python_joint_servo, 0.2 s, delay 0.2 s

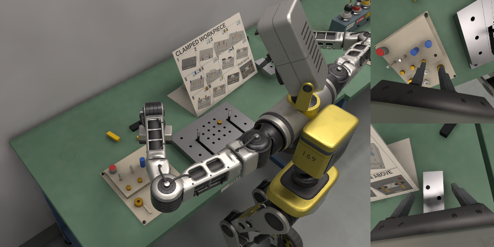R joints 99 91 -112 114 -111 52 31, 432 -428 56, 50 -1 -87, -2 -100 0, 93. L joints 87 79 -82 119 92 -94 -6, 359 343 117, 0 -1 -100, -71 -70 0, 33. Torso joints 409. Base. Camera -303 875 1185, 48 -48 -74, -71 -71 1
right.servo_j([1.732, 1.595, -1.958, 1.992, -1.932, 0.900, 0.545])
right.gripper.move(0.093)
left.servo_j([1.512, 1.387, -1.423, 2.071, 1.610, -1.648, -0.110])
left.gripper.move(0.033)
torso.move(0.409)
base.move(0.000, 0.000, 0.000)

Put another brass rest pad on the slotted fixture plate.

right.servo_j([1.732, 1.595, -1.958, 1.993, -1.933, 0.901, 0.545])
left.servo_j([1.392, 1.446, -1.484, 2.001, 1.515, -1.498, -0.050])
